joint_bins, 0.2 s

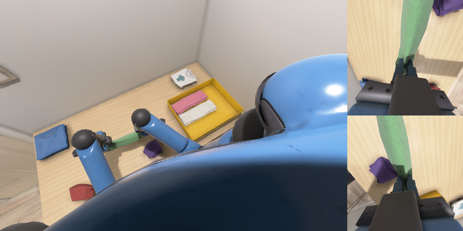R joints -38 1 120 -3 -112 -50, 380 3 138, 15 5 -99, 99 -7 15, 15. L joints -2 -9 130 0 -111 -92, 390 205 139, 17 -1 -99, -98 7 -17, 13. Torso joints 706. Base. Camera 87 -27 831, 40 -19 -89, -43 -90 0

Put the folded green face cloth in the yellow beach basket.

151 118 142 128 126 100 34 95 132 127 122 127 164 29 128 128 128 128
